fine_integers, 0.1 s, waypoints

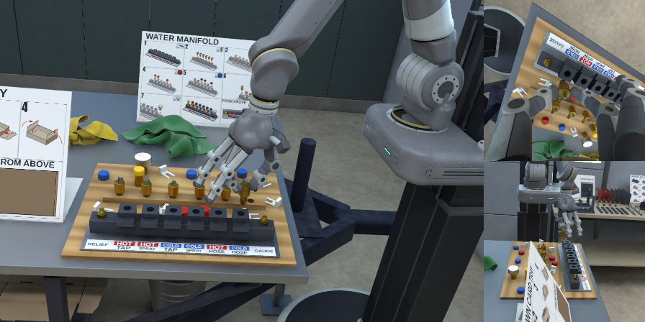R 498 120 146, 9 3 -100, 94 33 9, 19, tips 0 -22 175, 30 100 174, 0 20 177, -30 100 174. Camera 699 988 707, -18 -85 -49, -98 15 10
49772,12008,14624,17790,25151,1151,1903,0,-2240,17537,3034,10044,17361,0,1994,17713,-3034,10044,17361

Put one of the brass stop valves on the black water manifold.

50546,13839,14012,17650,25220,1385,504,0,-1099,17153,3034,9444,17661,0,441,17095,-3034,9444,17661
